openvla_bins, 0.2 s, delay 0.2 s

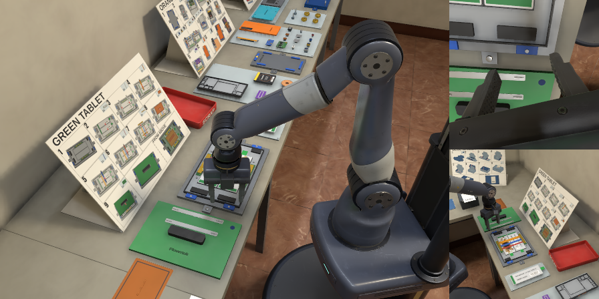R 5 123 1091, 0 74 68, 100 -1 1, 62. Camera 1673, 0 -73 -68

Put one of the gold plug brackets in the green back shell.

137 115 141 129 94 97 208
